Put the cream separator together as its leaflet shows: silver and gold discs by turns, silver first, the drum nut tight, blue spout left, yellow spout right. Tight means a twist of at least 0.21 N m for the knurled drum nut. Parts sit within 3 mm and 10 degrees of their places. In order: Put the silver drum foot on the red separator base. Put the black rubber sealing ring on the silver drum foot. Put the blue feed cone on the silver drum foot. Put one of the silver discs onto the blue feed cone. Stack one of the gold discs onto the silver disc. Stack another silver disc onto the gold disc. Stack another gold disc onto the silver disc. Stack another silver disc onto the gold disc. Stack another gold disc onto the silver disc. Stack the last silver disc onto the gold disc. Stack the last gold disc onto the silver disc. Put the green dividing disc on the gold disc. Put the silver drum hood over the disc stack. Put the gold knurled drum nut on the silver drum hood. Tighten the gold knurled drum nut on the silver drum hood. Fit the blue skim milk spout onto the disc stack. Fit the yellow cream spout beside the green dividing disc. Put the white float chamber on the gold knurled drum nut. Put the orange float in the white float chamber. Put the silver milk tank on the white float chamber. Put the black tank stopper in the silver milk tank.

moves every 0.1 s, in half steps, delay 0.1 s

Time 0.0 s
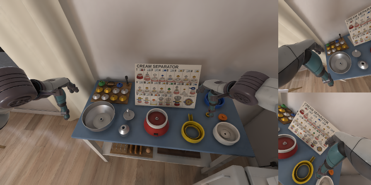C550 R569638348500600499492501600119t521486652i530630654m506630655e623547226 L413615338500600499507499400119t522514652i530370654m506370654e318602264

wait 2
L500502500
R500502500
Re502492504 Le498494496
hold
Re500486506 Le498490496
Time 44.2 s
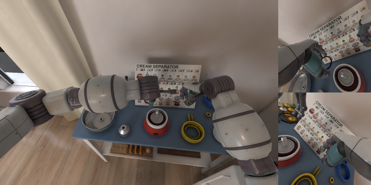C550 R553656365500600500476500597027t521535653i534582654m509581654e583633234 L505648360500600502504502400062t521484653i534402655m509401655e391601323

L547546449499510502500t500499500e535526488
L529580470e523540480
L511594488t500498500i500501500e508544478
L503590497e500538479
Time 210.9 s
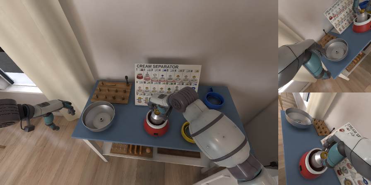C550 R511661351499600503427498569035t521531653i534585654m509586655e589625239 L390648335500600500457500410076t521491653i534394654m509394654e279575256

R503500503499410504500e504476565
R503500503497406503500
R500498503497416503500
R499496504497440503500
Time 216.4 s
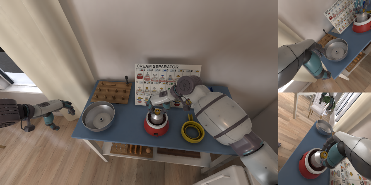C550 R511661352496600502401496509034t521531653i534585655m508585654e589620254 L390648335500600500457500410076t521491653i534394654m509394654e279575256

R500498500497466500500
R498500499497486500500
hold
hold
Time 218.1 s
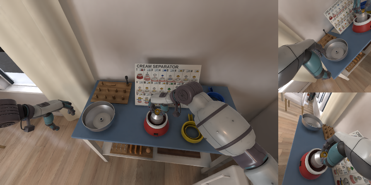C550 R511661352497600502424497565023t521536653i534579654m509580654e590623240 L390648335500600499457500410076t521491653i534394654m509394654e279575256

R497500500501592498500t502515496e434586466
R497500500503594497500
R497500500503598497500t502514496i498494498m499492497
R496500502501598496500t501514496
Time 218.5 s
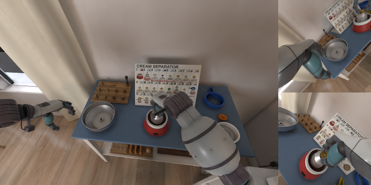C550 R511661352499600504490496599023t521536653i534579654m509580654e571646232 L390648335500600500457500410076t521491653i534394654m509394654e279575256

R497500503500598497500i499494498
R497500503500598497500m500493497
R497500500498584496500
R497500500498560496500
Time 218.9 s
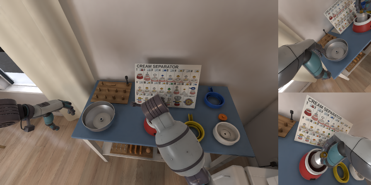C550 R510661352500600504558497582023t521536653i534579654m509579654e546661241 L390648335500600500457500410076t521491653i534394654m509394654e279575256

R497500500498534496500
Rt502517496i499492498m499490497
R500500500
Rt501511498i499494499m500493498
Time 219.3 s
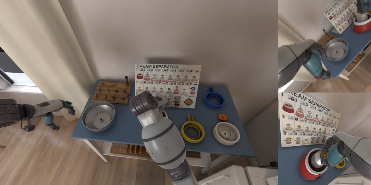C550 R510661352502600503574496567023t521536652i534579654m509580654e540663244 L390648335500600500457500410076t521491653i534394654m509394654e279575256

Rt500508498i499496499m500495498
hold
Rt500504499i500498499m500498499
R500500500500498500500t500501500i501500500m500499500
R500500500500490500500t501500500i500501500m500501500
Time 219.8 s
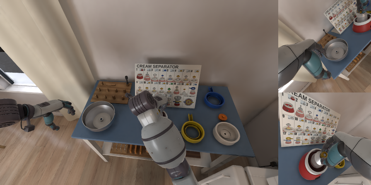C550 R510661352503600503573496568024t521535653i534579654m509580655e540663245 L390648335500600500457500410076t521491653i534394654m509394654e279575256

R500502500500476500500t500499500
R501502498500452500500i500501500m500501500e564474466
R503502500500424500500t500499500i500502500m500502500
R504500498500408503500t500497500i500504500m500504500
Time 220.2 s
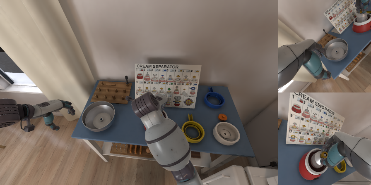C550 R510661352503600503553496585027t521534653i534580654m509581655e553657239 L390648335500600500457500410076t521491653i534394654m509394654e279575256

R503498497500402503500t500497500i500503500
R501498498502402504500i500502500
R503498500500402506500i500501500
R503498500500404506500
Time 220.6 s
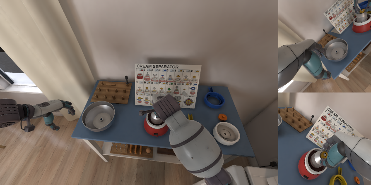C550 R510662352501600503484497599034t521531653i534584654m509585655e579639233 L390648335500600500457500410076t521491653i534394654m509394654e279575256

R504498501500408506500
R504500501499410504500i499501500e556422536
R503498503499412504500
R500498503499410504500e507474562
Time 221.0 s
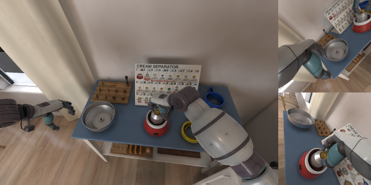C550 R511662351499600503425497566034t521530653i534585654m509585655e592621241 L390648335500600500457500410076t521491653i534394654m509394654e279575256

R502498504497408503500
R500500503497412503500
R500498503497432503500
R499498502496456502500
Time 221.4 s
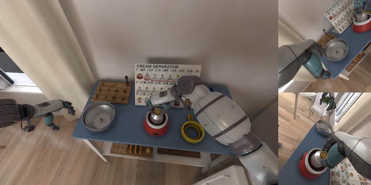C550 R511661352496600502400496508034t521530653i533585654m509585655e588621255 L390648335500600500457500410076t521491653i534394654m509394654e279575256

R498498499497478500500
hold
hold
hold
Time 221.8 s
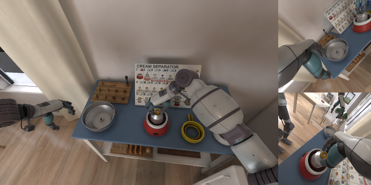C550 R511661352496600500400496494034t521530653i533585654m509585655e587621258 L390648335500600500457500410076t521491653i534394654m509394654e279575256

R502500501500502500500t500502500i500499500m500497500
Rt500505500i500496500m500495500
R500500500500504500500m500495500
R498502499500508500500t500504500i500496500m500496500
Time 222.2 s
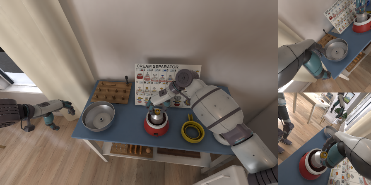C550 R511661352496600500400496495029t521533653i533583654m509582655e587621258 L390648335500600500457500410076t521491653i534394654m509394654e279575256

R500500500500516500500t500499500i500501500m500499499
R500500500500528500500t501509498i500497499m500495498
R501500498501556498500t502518495i499493498m500491496
R500502497501582498500t502524493i499490497m500489496e524494423
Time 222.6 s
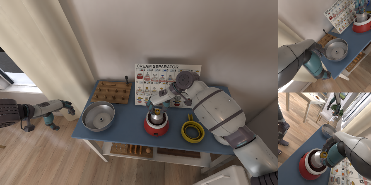C550 R511661352496600500401496513024t521536653i533580654m509580654e590620252 L390648335500600499457500410076t521491653i534394654m509394654e279575256

R497500497502590501500t502521493e506518420
R497500497502588501500t503519495i499491498e479552423
R497500497503588500500t503517495i499493498m499490496e461566435
R497500500501590498500
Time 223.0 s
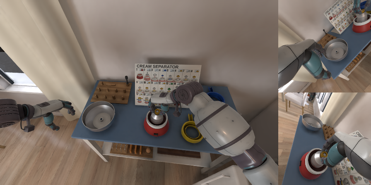C550 R511661352497600502429497570022t520537653i534579654m509580654e587628237 L390648335500600500457500410076t521491653i534394654m509394654e279575256

R497500500501594498500t504516496e430584465
R497500500503598497500t504515496i499494499m500491497
R497500500503598497500
R496500502501598496500
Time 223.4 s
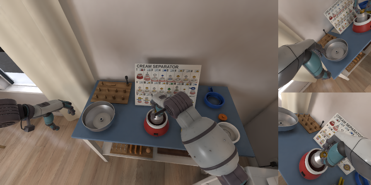C550 R511661352499600503491496599023t521537653i534580654m509580654e570647232 L390648335500600500457500410076t521491653i534394654m509394654e279575256

R496500502500598497500t503515496m499492497
R496500502500598497500t502514496i499494498
R496500502498584496500t502513496i499495498m499493497
R496500502498560496500t502513497m500494498
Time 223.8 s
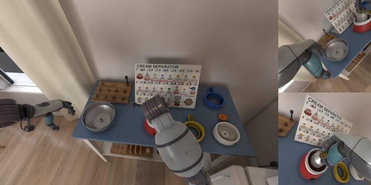C550 R511661352500600504558497582022t521537653i534580654m509579654e544662240 L390648335500600500457500410076t521491653i534394654m509394654e279575256

R496500502498534496500
R499500502t503515496i499494498m500493497
Rm500492497
Ri499494499
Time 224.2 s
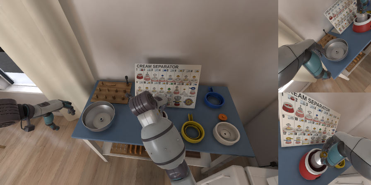C550 R510661352502600503574496567023t521536653i534580654m509579654e538663244 L390648335500600500457500410076t521491653i534394654m509394654e279575256

Rt503509498i499497500m500495499
Rt501504499i500498500m500498499
R500500500500498500500t499500500i500500499m500500499
R500500500500490500500m500501500
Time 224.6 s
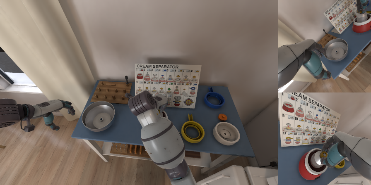C550 R510661352503600503573496568024t521535653i534580654m509580654e539663244 L390648335500600500457500410076t521491653i534394654m509394654e279575256

R500500500500476500500t500499500i500501500
R502502501500452500500i500501500m500501500e566478467
R503502500500424500500t500499500i500502500m500502500
R504500498500408503500t500498500i500502500m500503500
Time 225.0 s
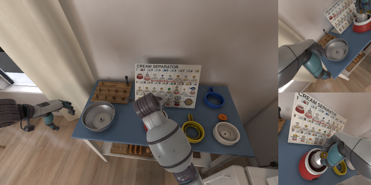C550 R510662352503600503545496589028t521533653i534582654m509582655e552658238 L390648335500600499457500410076t521491653i534394654m509394654e279575256

R504498498500402503500i500501500
R504498498502402504500
R503498500500402506500t500499500i500501501m500502500
R503498500499404504500
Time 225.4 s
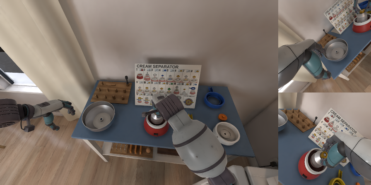C550 R510662352501600503474497597032t521532653i534583654m509584655e577640233 L390648335500600500457500410076t521491653i534394654m509394654e279575256

R504498501499406504500i500502501e584402523
R504498501500408506500i500501500
R503498503498410506500e533446550
R503500503496410505500
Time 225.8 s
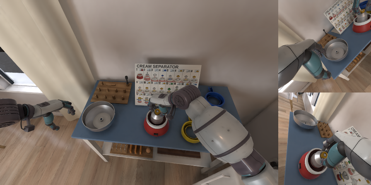C550 R511661352499600503419497559033t521532653i534585655m509586655e590623241 L390648335500600500457500410076t521491653i534394654m509394654e279575256

R503500503497406503500e488492577
R502498504497414503500
R499498502497434503500
R499498502499458502500
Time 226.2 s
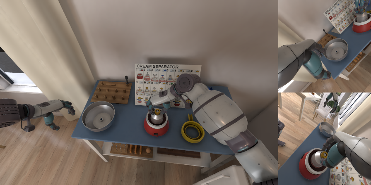C550 R511661352496600501400496502033t521531653i534585655m509586655e587622256 L390648335500600499457499410076t521491653i534394654m509394654e279575256

hold
hold
hold
hold
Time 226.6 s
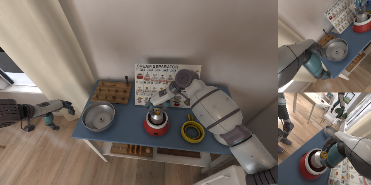C550 R511661352496600500400496495033t521532653i534585655m509586655e586622258 L390648335500600500457500410076t521491653i534394654m509394654e279575256

Rt501503500i500497500m500497500
R500500500498502499500t501505500i500495500m500494500
R500500500500504500500i500495500
R501500498500506500500t501500500i500499500m500499500
R501500498500516500500t501509498i499497499m500497498
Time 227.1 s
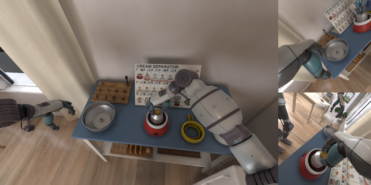C550 R511661352496600500400496497026t521534653i534580655m509581655e586622257 L390648335500600500457500410076t521491653i534394654m509394654e279575256

R500500500500528500500t502518495i499493497m499492496
R500500500500556500500t502521494i499491497m499490496
R498498499500582500500
R497498497503590500500t502521493i498490497m500489496e507518419
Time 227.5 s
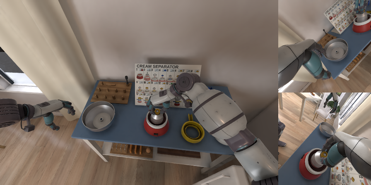C550 R511662352497600500404497528023t522537653i534579654m509581654e590621248 L390648335500600499457500410076t521491653i534394654m509394654e279575256

R497498497504588501500t502521494e475556422
R498498499503588500500t502520494i498490498e458570432
R499500502501590498500
R499500502503594497500t502519495i499491498e428582467
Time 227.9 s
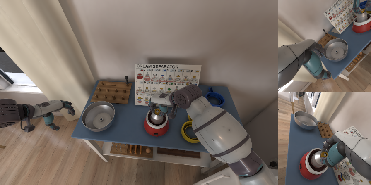C550 R511661352497600502441497581023t522537653i534579654m509581654e583633234 L390648335500600500457500410076t521491653i534394654m509394654e279575256

R497500500503596497500t501518495i499492498m499490497
R497500500503598497500t501517495i499493498m499491497
R497500503501598496500t501515496m500492497
R497500503500598497500t501514496i498494498
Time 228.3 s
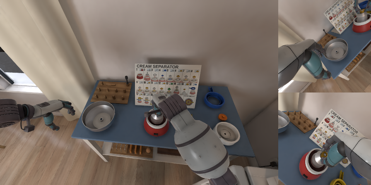C550 R511661352499600504508496600023t521537653i534579654m509581654e562653233 L390648335500600500457500410076t521491653i534394654m509394654e279575256

R499500502500598497500t501511497i499496499m500494498
R499500502498584496500
R497500500498560496500t501513497i499495499
R500500500498534496500
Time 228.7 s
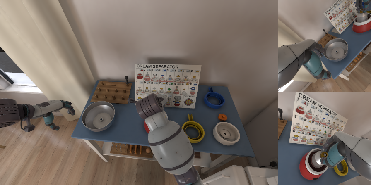C550 R510661352501600504567497574024t521536653i534579654m509581654e539664242 L390648335500600499457500410076t521491653i534394654m509394654e279575256

R500500500m500493497
Rm500493498
Rm500494498
Rt501512497
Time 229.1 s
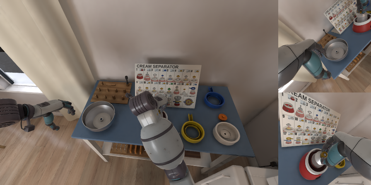C550 R510661352502600503574496568024t521536653i534579655m509581655e537664244 L390648335500600500457500410076t521491653i534394654m509394654e279575256

Rt500506499i500498499m500497499
R500500500498498499500t500499500i500500499m500499500
R500500500500490500500i500501500m500501500
R501500498500476500500
R501500498500452500500t500499500i500501501m500501500e564478466
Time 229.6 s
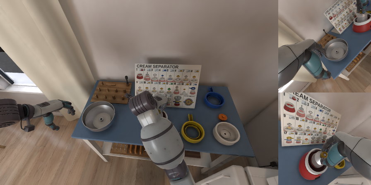C550 R510661352503600503570496572027t521534653i534580654m509582655e540663242 L390648335500600499457500410076t521491653i534394654m509394654e279575256

R503500500500424500500i500502500m500502500
R504498498500408503500t500496500i500503500m500504500
R504500498500402503500m500503500
R501498498502402504500t500498500i500502500
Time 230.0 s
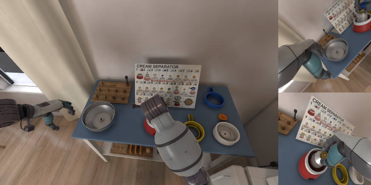C550 R511661352502600503520497598032t521532653i534583655m509585655e563652234 L390648335500600500457500410076t521491653i534394654m509394654e279575256

R501498498500402506500i500502500
R503498500500404506500
R504498501500406506500
R503498503499406504500e561422540
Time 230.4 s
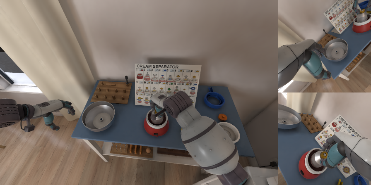C550 R511662352500600503450497587035t521530653i534585655m509586655e586631235 L390648335500600500457500410076t521491653i534394654m509394654e279575256

R503498503499406504500
R502500501499406504500e509470566
R502498504497406503500
R500500503497414503500
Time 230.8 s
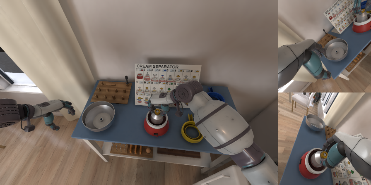C550 R511661352498600503410497543035t521530653i534585655m509586655e590623244 L390648335500600500457500410076t521491653i534394654m509394654e279575256

R500498503497436503500
R499500502496462502500
R498498499497482500500
hold
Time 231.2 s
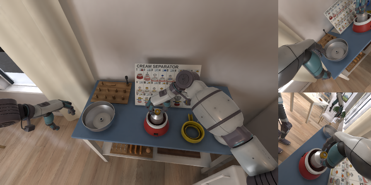C550 R511661352496600500400496496035t521530653i534585655m509586655e586623257 L390648335500600499457499410076t521491653i534394654m509394654e279575256

hold
hold
R499502502500502500500t500503500i500496500m500496500
R500502500500504500500t500505500i500494500m500494500
